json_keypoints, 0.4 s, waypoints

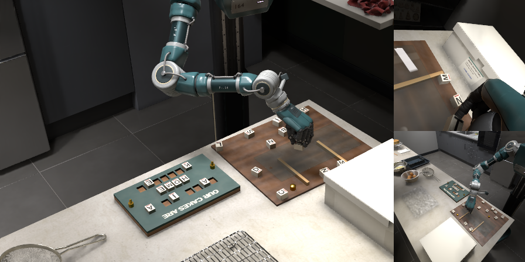R 536 11 97, 1 1 -100, 73 69 1, 13, tips 15 26 124, 15 64 125, 7 44 63, -10 41 57, -22 41 51. Base. Camera 1990 -693 1268, -80 21 -57, 30 95 -7
{"arm": {"points": [534.6, 9.8, 217.3, 524.4, -0.7, 97.0, 548.2, 21.9, 97.5], "thumb": [14.8, 26.1, 124.4], "index": [15.1, 63.9, 125.3], "middle": [6.6, 44.1, 63.5], "ring": [-9.5, 41.2, 56.5], "little": [-21.7, 41.4, 51.2]}, "base": [0.0, 0.0, 0.000]}

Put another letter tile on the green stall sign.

{"arm": {"points": [511.6, -95.9, 217.0, 504.3, -101.1, 97.0, 520.4, -89.2, 97.1], "thumb": [16.0, 39.7, 121.0], "index": [17.0, 51.2, 121.4], "middle": [6.6, 45.1, 62.8], "ring": [-10.6, 42.1, 55.7], "little": [-21.3, 41.0, 51.8]}, "base": [-0.2, -0.1, 0.000]}
